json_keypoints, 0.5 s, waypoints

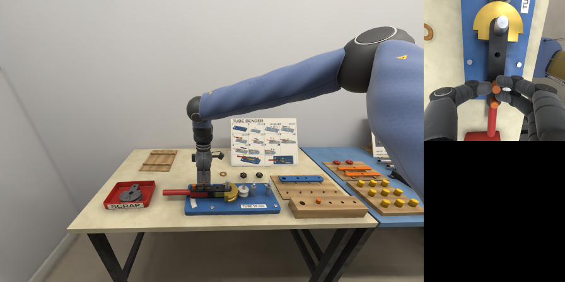R 669 200 93, -6 -2 -100, -96 -28 6, 5, tips 0 -15 159, 15 12 159, -15 13 160. Base. Camera 145 23 585, 86 23 -45, 26 -97 0
{"arm": {"points": [675.5, 201.8, 212.8, 680.5, 203.5, 92.3, 656.8, 196.5, 93.7], "thumb": [0.0, -15.1, 158.7], "index": [15.2, 11.6, 159.4], "middle": [-15.2, 12.7, 160.1]}, "base": [0.0, 0.0, 0.000]}

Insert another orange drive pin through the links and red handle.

{"arm": {"points": [674.8, 201.8, 199.5, 677.7, 202.8, 79.1, 658.5, 197.2, 80.3], "thumb": [0.0, -11.2, 157.0], "index": [15.2, 8.7, 157.9], "middle": [-15.2, 9.3, 157.7]}}
